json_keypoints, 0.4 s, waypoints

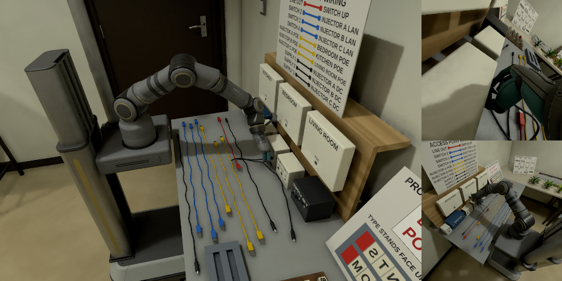R 545 -169 778, 17 0 -99, -16 -99 -2, 6, tips 15 26 91, 15 52 92, 5 36 62. Base. Camera 232 -929 1455, 10 81 -58, 98 -17 -7
{"arm": {"points": [525.4, -168.4, 896.0, 547.4, -156.2, 778.0, 543.3, -181.4, 777.4], "thumb": [14.8, 26.2, 90.6], "index": [15.2, 52.4, 91.7], "middle": [5.4, 36.3, 61.8]}, "base": [0.0, 0.0, 0.000]}

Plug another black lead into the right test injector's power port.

{"arm": {"points": [488.2, -163.2, 952.7, 508.0, -148.7, 834.5, 507.1, -174.6, 834.0], "thumb": [14.0, 26.4, 90.7], "index": [15.2, 52.9, 92.2], "middle": [5.4, 36.3, 61.9]}, "base": [0.1, 0.1, 0.000]}
